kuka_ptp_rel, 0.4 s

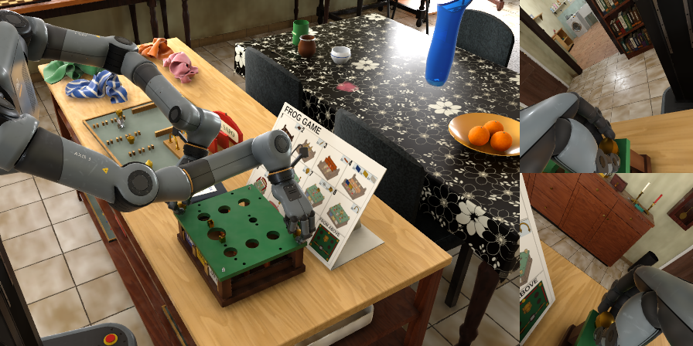R joints 48 14 -35 49 4 -94 106, 686 -243 133, -1 1 -100, 21 -98 -1, 17, tips 15 30 123, 25 63 123, 6 64 124, -14 43 56. L joints 60 32 -73 94 102 -68 -73, 430 -51 133, 1 -1 -100, 72 69 0, 17, tips 17 -30 123, 25 -64 125, 6 -64 124, -14 -43 56. Torso joints 768. Base. Camera 327 -1125 983, 23 78 -58, 96 -29 -1

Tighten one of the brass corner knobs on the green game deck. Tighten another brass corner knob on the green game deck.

R: PTP_REL {A1 0.84, A2 -0.40, A3 -0.14, A4 -1.51, A5 0.59, A6 -0.44, A7 1.95}
R: GRIP(1.7)
R: SET_thumb({thumb_x 0.5, thumb_y 0.4, thumb_z -0.1})
R: SET_middle({middle_x 0.0, middle_y -1.2, middle_z -0.2})
L: PTP_REL {A1 0.42, A2 -0.82, A3 -0.06, A4 -1.11, A5 0.43, A6 -1.51, A7 -2.19}
L: GRIP(1.9)
L: SET_thumb({thumb_x -0.3, thumb_y 4.6, thumb_z 2.1})
L: SET_index({index_x 0.0, index_y -2.8, index_z 1.2})
L: SET_middle({middle_x 0.0, middle_y -2.1, middle_z 1.2})
